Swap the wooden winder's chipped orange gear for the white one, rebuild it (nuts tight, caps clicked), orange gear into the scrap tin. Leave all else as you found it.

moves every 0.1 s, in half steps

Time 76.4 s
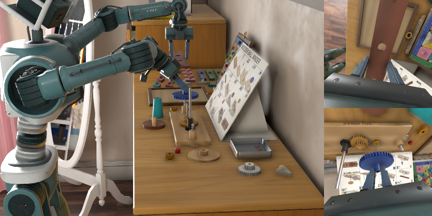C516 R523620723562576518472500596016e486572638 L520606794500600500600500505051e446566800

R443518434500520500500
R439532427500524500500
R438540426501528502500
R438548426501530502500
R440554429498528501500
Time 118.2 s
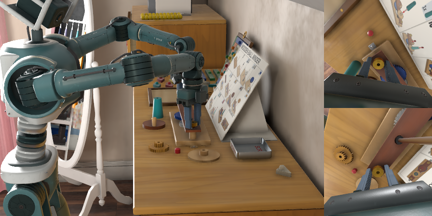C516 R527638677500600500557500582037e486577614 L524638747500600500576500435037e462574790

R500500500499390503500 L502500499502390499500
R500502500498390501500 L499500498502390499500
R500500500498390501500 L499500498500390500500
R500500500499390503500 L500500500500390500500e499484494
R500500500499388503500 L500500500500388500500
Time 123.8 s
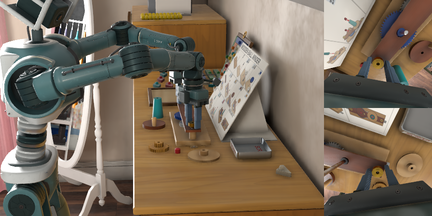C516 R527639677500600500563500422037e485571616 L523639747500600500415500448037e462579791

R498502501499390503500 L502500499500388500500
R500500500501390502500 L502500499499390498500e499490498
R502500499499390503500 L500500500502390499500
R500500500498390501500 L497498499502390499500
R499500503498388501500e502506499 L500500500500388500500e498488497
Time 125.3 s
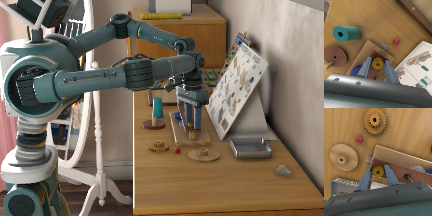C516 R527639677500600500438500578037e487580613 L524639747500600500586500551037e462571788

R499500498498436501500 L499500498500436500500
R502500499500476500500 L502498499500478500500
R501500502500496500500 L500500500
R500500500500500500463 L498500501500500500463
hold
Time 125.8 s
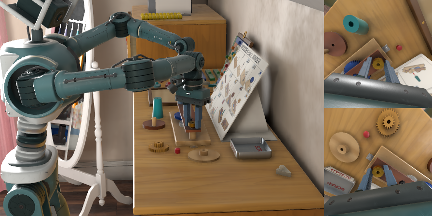C516 R527639677500600500424500565029e487581613 L523639747500600500574500567032e462569788

R500500500
hold
hold
hold
R500500500500548500500 L500500500500546500500
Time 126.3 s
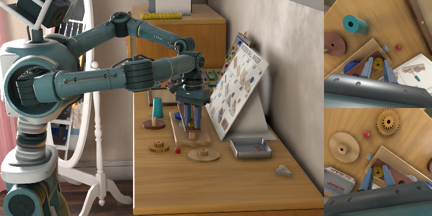C516 R527639677500600500426500568027e487581613 L524639747500600500577500564029e462569788

R500500500502594499500 L500500500500594500500
R500500500501610497500 L500500500500610500500
R500500500501612497500 L499500498501610502500
R500500500501612497500 L499500498501612502500
R500500500501610497500e498488501 L499500498498612501500
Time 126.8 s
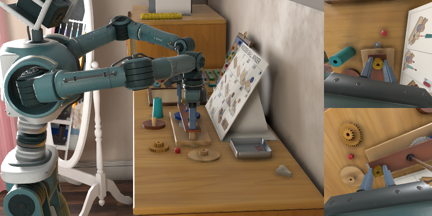C516 R527639677499600500521500598027e487579614 L524639747501600500594500467029e462573789

R500500500501612497500 L499500498499612503500
R500500500501612497500 L497500499501612502500
R500500500501610497500e498486504 L497500499501610502500e499506503
R500500500501612497500 L497500499499612503500
R502500499501612497500 L497500499499612503500
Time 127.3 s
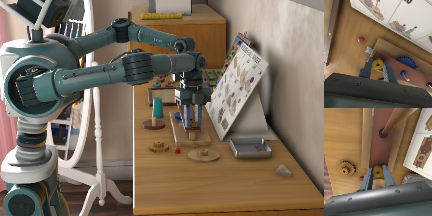C516 R527639677499600500595501531027e486576614 L524639747501600500518500402029e462576790

R502500499500612496500 L498500501501612502500
R502500499500612496500 L497500502501612502500
R502500499500612496500e495482503 L497500502501612502500e500502500
R502500499500610496500 L497500502501610502500
R502500499500610496500 L497500502501610502500
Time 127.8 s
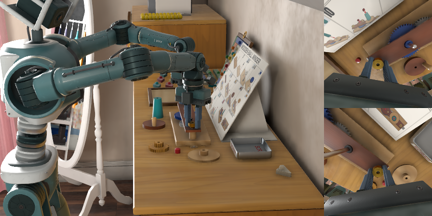C516 R527639677498600500575501434027e486573616 L524639747501600500424500435029e462578791

R502500499500612496500 L497500502501612502500
R502500499500612496500e494476506 L498500504501612502500
R502500499500612496500 L498500504501612502500
R501500497498612497500 L498500504501612502500
R501500497498610497500 L498500504501610502500
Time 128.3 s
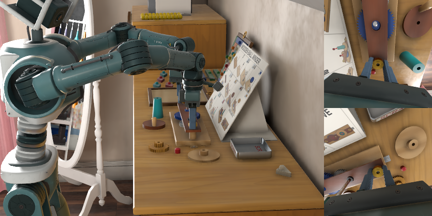C516 R527639677499600501479501402027e485569617 L524639747501600499406501534029e462581791

R501500497498612497500 L499500503501612502500e500502500
R501500497498612497500 L499500503501610502500
R501500497498612497500 L499500503501612502500
R501500497499610498500 L499500503501610502500
R501500497499610498500 L499500503501610502500
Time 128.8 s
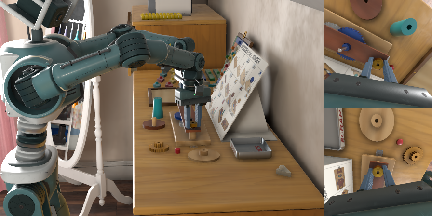C516 R527639677499600501405500469027e483564619 L524639747500600499482501598029e462582792

R501500497499612498500e490474518 L499502503503612501500e502500499
R502500496499598498510 L499502503503596501510
R501500497499518498500 L499500503503518501508
R502500499499436498500 L500500500500436500500
R500500500498396501500 L501500497500396500500
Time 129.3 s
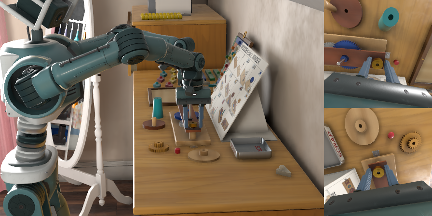C516 R527639677500600500401500485037e482562621 L523639747500600500498500600037e462583792

R498500501498388501500 L500500500502388499500e501490497
R498500501498388501500 L500500500502390499500
R500500500498388501500 L502500499500388500500
R500502500499390503500 L502500499500390500500
R500502500499390503500 L500500500499390498500e501488497
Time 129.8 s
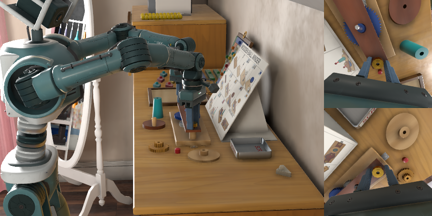C516 R527639677500600500464500407037e484567618 L524639747500600500413500548037e462581791

R500500500498390501500 L499500498501388497500
R498498501500388500500 L498498501502388499500
R498500501499390503500 L500500500500390500500
R500502500499390503500e503510498 L502500499499390498500
R500502500499390503500 L500500500499390498500
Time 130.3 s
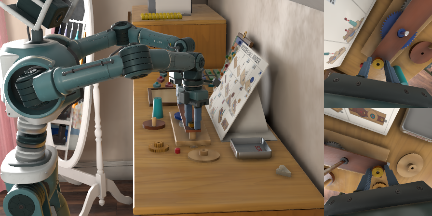C516 R527639677500600500563500422037e485572616 L524639747500600500415500448037e462579791

R500500500498390501500 L500500500500390500500
R500500500500388500500 L500500500500388500500e501490497
R500500500499388503500 L500500500502388499500
R500500500499388503500 L499500498502388499500
R501500502499390503500 L499500498500390500500e500488496
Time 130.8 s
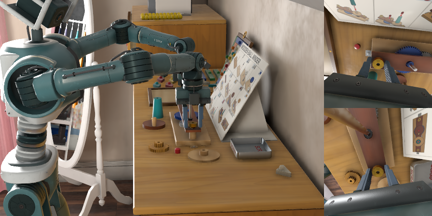C516 R527639677500600500599500515037e486575615 L523639747500600500502500400037e462577790

R500502500498390501500 L500500500500390500500
R500500500500388500500 L501500502502388499500
R500500500499388503500 L500500500502388499500
R500500500499388503500 L500498500499388498500
R498500501498390501500e500504500 L500500500499390498500e499488498
